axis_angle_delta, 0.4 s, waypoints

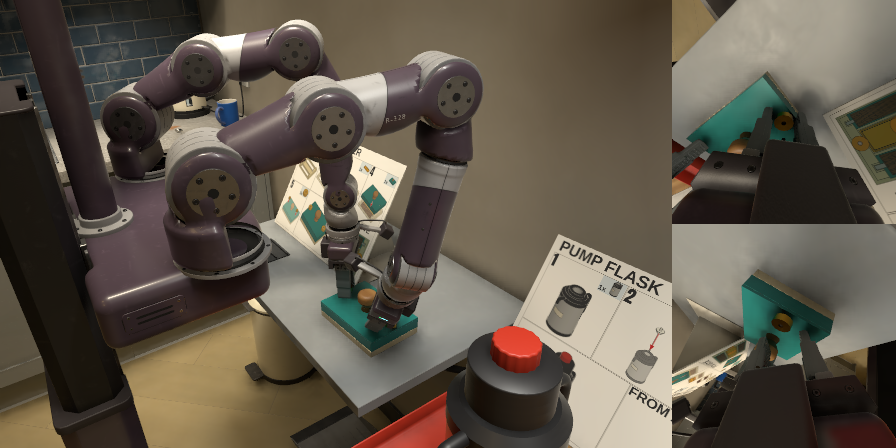R 355 -134 67, 12 58 -80, -76 -47 -46, 43. L 365 -7 55, 1 0 -100, 69 73 1, 33. Base. Camera -107 -775 673, 45 76 -46, 85 -53 -5

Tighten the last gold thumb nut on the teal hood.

right position: 0.0 0.0 -0.3; gripper: 4.4
left position: 0.1 -0.1 -0.1; rotation: 0.01 -0.01 -1.00 36.3; gripper: 1.4
base: 0.0 0.0 0.0
